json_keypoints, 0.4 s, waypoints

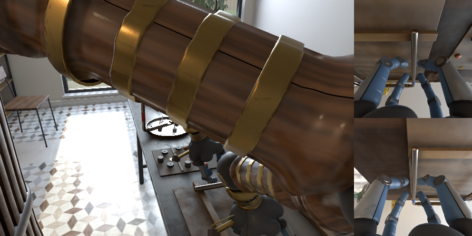R 601 -178 105, 42 0 -91, 64 70 30, 41, tips 0 -30 178, 30 0 179, 0 30 179, -30 0 178. L 600 153 105, 42 0 -91, -64 71 -30, 40, tips 0 30 179, 30 0 179, 0 -30 179, -30 0 179. Base. Camera 235 -593 685, 25 88 -40, 96 -27 1
{"right": {"points": [550.7, -177.5, 213.8, 581.4, -198.9, 95.8, 620.4, -156.2, 113.7], "thumb": [0.0, -30.0, 178.5], "index": [29.8, 0.2, 178.9], "middle": [0.1, 30.1, 179.0], "ring": [-30.4, -0.4, 178.4]}, "left": {"points": [549.5, 153.5, 214.2, 580.5, 174.5, 96.2, 619.1, 131.7, 114.2], "thumb": [0.0, 30.3, 178.7], "index": [30.2, -0.1, 178.8], "middle": [-0.2, -29.7, 179.0], "ring": [-30.0, 0.3, 178.9]}, "base": [0.0, 0.0, 0.000]}

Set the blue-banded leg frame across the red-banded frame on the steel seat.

{"right": {"points": [568.2, -175.4, 172.9, 598.8, -196.7, 54.9, 637.9, -153.9, 72.9], "thumb": [0.0, -30.1, 178.5], "index": [29.8, 0.2, 178.6], "middle": [0.1, 30.1, 178.8], "ring": [-30.8, -0.4, 178.6]}, "left": {"points": [567.6, 154.5, 173.2, 598.5, 175.7, 55.2, 637.4, 132.6, 73.3], "thumb": [0.0, 30.4, 178.7], "index": [30.6, -0.1, 179.1], "middle": [-0.2, -30.1, 179.1], "ring": [-29.8, 0.3, 179.1]}}
